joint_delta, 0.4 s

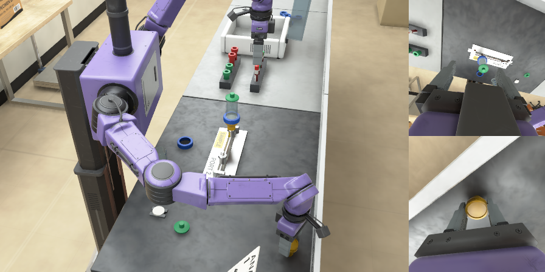R joints 77 52 103 61 -64 -108 -107, 601 -433 36, -1 0 -100, -50 -87 1, 46. L joints 152 14 49 81 5 -108 77, 477 78 350, 0 0 -100, 0 -100 0, 94. Torso joints 782. Base. Camera 486 -1217 1016, -12 78 -62, 99 13 -2

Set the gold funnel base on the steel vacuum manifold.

R523525495563529465526496 L501501500501500500500500 B500500500
